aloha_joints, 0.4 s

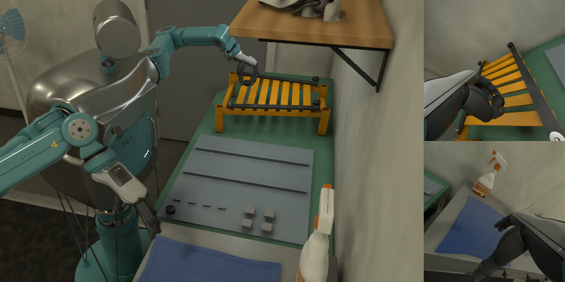R joints 141 86 -100 139 81 -91 63, 401 -340 263, 0 0 -100, 98 -21 0, 96, tips 15 -12 123, 21 106 124, 4 106 125. L joints 109 116 -82 133 66 -83 58, 334 528 195, 0 0 -100, -74 -67 0, 20, tips 15 -29 124, 24 -65 126, 6 -64 125. Torso joints 237. Base. Camera 792 -781 852, -35 75 -57, 91 42 -1
[1.897, 2.029, -1.440, 2.322, 1.155, -1.452, 1.009, 0.21, 0.015, -0.029, 0.124, 0.024, -0.065, 0.126, 0.006, -0.064, 0.125, 2.465, 1.494, -1.748, 2.423, 1.419, -1.594, 1.102, 1.00, 0.015, -0.012, 0.123, 0.021, 0.106, 0.124, 0.004, 0.106, 0.125, 0.237, 0.000, 0.000, 0.000]

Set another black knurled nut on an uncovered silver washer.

[1.902, 2.166, -1.440, 2.106, 1.166, -1.371, 0.800, 0.06, 0.018, -0.052, 0.116, 0.022, -0.052, 0.122, 0.006, -0.055, 0.121, 2.468, 1.492, -1.745, 2.421, 1.422, -1.598, 1.102, 1.00, 0.015, -0.012, 0.123, 0.021, 0.106, 0.124, 0.004, 0.106, 0.125, 0.236, 0.000, 0.000, 0.000]
